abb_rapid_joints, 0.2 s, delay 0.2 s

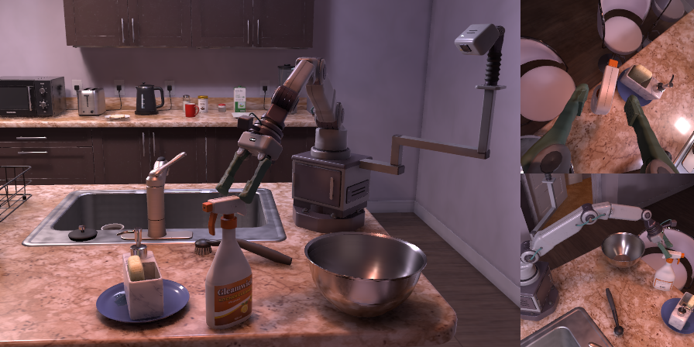R joints -23 56 50 -27 43 -134, 642 195 279, 61 -8 -79, -14 -99 -1, 60. Camera 1377 889 574, -74 -63 -25, -65 76 1
MoveAbsJ [-22.6,56.3,50.4,-26.9,42.6,-134.5], vmax, fine, tool0;
g_MoveTo 59.5;

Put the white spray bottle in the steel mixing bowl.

MoveAbsJ [-21.6,63.7,41.0,-25.4,43.8,-137.0], vmax, fine, tool0;
